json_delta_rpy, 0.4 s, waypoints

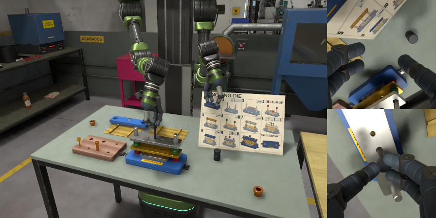R 655 121 1077, -12 3 -99, -94 30 12, 5, tips 0 -10 145, 12 11 147, -12 12 146. L 461 340 1123, 0 0 -100, 77 64 0, 41, tips 0 29 145, 12 -28 146, -12 -29 147. Base. Camera 1504 453 1540, -87 -29 -40, -31 95 -2

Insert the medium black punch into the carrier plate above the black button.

{"right": {"position": {"x": -1.6, "y": -1.6, "z": -22.7}, "rotation": {"roll": -0.1, "pitch": 0.1, "yaw": 0.0}, "grip": 0.00, "thumb": {"thumb_x": 0.0, "thumb_y": 5.3, "thumb_z": -2.3}, "index": {"index_x": 0.0, "index_y": -4.9, "index_z": -1.7}, "middle": {"middle_x": 0.0, "middle_y": -2.6, "middle_z": -1.6}}, "left": {"position": {"x": 0.1, "y": 0.1, "z": -0.2}, "thumb": {"thumb_x": 0.0, "thumb_y": 0.1, "thumb_z": 0.0}, "index": {"index_x": 0.0, "index_y": 0.3, "index_z": -0.1}, "middle": {"middle_x": 0.0, "middle_y": -0.1, "middle_z": -0.1}}, "base": {"forward": 0.1, "left": -0.1, "turn_left": 0.0}}
